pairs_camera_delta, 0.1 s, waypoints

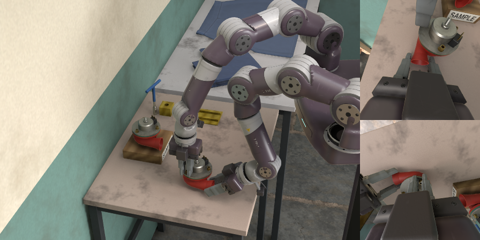R 20 162 1796, 2 81 59, -94 -18 28, 14. L 103 215 1810, -73 35 59, 35 -56 75, 46. Base. Camera 1269, -3 -81 -59

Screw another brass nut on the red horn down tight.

R: position x=-2 y=+0 z=+0 rotation rx=+0.0 ry=+4.5 rz=+3.1 grip=-14 | L: position x=+0 y=+0 z=+0 rotation rx=+0.1 ry=-0.1 rz=-0.5 grip=-8 | base forward=+0 left=+0 turn_left=+0.1
